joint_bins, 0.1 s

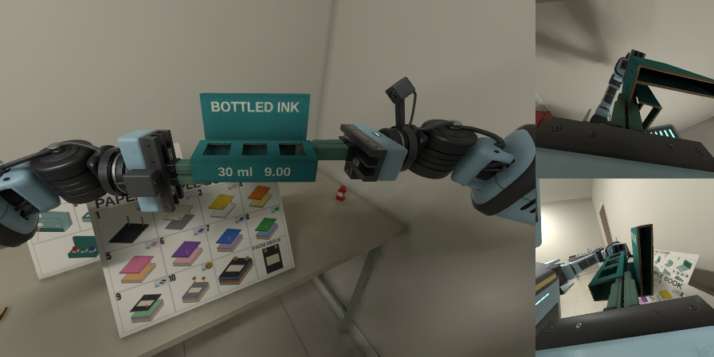R joints 122 56 -86 109 -3 36 103, 471 -72 388, 1 100 1, 100 -1 2, 2. L joints 119 54 -85 112 -6 34 17, 449 47 365, -4 -100 0, 6 -1 100, 2. Torso joints 429. Base. Head -3 30. Camera 192 -5 503, 86 -5 -51, -5 -100 0

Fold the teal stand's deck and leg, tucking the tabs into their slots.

127 128 127 129 130 127 131 1 128 128 128 128 128 128 128 0 128 128 128 128 128 128
